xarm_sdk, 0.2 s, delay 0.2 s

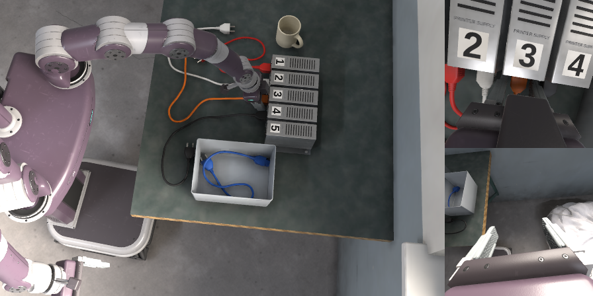R 296 -366 306, 68 7 -73, 17 -98 7, 94. L 611 335 46, 35 3 -94, 9 -100 1, 47. Base. Camera 608 -397 1675, -6 31 -95, 98 19 0
right.set_servo_cartesian([295.6, -365.6, 306.4, 174.7, -42.7, 13.5])
right.set_gripper_position(850)
left.set_servo_cartesian([610.8, 334.6, 45.5, 179.7, -20.7, 5.2])
left.set_gripper_position(425)
base.move(0.0, 0.0, 0.0)

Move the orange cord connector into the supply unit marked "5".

right.set_servo_cartesian([295.7, -365.5, 306.4, 174.8, -42.7, 13.5])
left.set_servo_cartesian([610.6, 334.9, 45.1, 179.7, -20.7, 5.7])
left.set_gripper_position(63)
